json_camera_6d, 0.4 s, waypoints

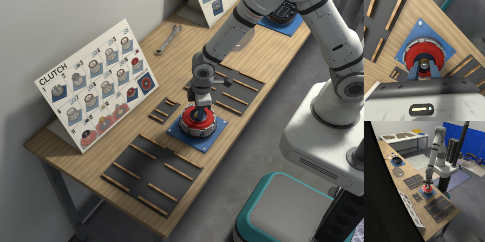R 61 -32 1359, -3 63 78, 18 77 -62, 27. Base. Camera 1118, 2 -63 -77
{"arm": {"position": [0.061, -0.032, 1.359], "rotation": [0.984, -0.121, 0.131, 0.177, 0.767, -0.617], "gripper": 0.027}, "base": [0.000, 0.000, 0.000]}

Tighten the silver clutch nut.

{"arm": {"position": [0.060, -0.031, 1.359], "rotation": [0.720, -0.526, 0.453, 0.694, 0.567, -0.444], "gripper": 0.027}, "base": [0.000, 0.000, 0.000]}
